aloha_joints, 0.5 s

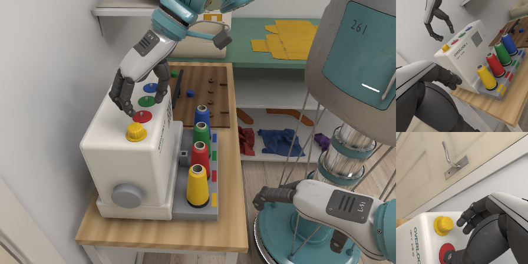R joints 79 8 -61 66 35 -83 33, 635 -61 320, 4 -18 -98, 98 20 1, 43, tips 15 18 124, 22 78 125, 4 75 125. L joints 46 51 -36 90 98 -67 -37, 496 237 254, -4 -27 -96, -52 83 -21, 96, tips 15 12 123, 21 -106 124, 4 -106 125. Torso joints 407. Base. Camera 722 368 624, -31 -68 -66, -91 42 0
[0.807, 0.882, -0.629, 1.563, 1.711, -1.177, -0.642, 1.00, 0.015, 0.012, 0.123, 0.021, -0.106, 0.124, 0.004, -0.106, 0.125, 1.370, 0.132, -1.063, 1.157, 0.602, -1.445, 0.578, 0.45, 0.015, 0.018, 0.124, 0.022, 0.078, 0.125, 0.004, 0.075, 0.125, 0.407, 0.000, 0.000, 0.000]

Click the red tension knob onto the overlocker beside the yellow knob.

[0.807, 0.881, -0.630, 1.563, 1.709, -1.177, -0.642, 1.00, 0.015, 0.012, 0.123, 0.021, -0.106, 0.124, 0.004, -0.106, 0.125, 1.209, 0.487, -1.010, 1.794, 0.583, -1.728, 0.895, 0.43, 0.015, 0.019, 0.124, 0.021, 0.075, 0.125, 0.003, 0.075, 0.125, 0.407, 0.000, 0.000, 0.000]
